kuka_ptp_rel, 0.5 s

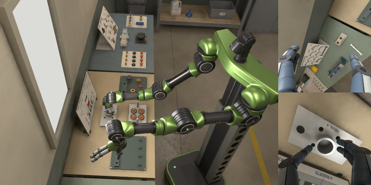R joints 18 39 46 -37 -66 -110, 670 -476 911, 0 0 -100, -21 98 0, 64, tips 0 -41 146, 12 39 147, -12 40 147. L joints -4 93 12 3 -115 4, 846 159 1352, 49 -4 -87, -87 -1 -49, 126, tips 0 75 145, 12 -74 147, -12 -74 147. Torso joints 737. Base. Camera 972 828 2561, -27 -63 -73, -93 35 4

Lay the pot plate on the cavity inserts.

R: PTP_REL {A1 0.01, A2 1.39, A3 -4.70, A4 -0.94, A5 2.43, A6 2.13}
R: GRIP(64.0)
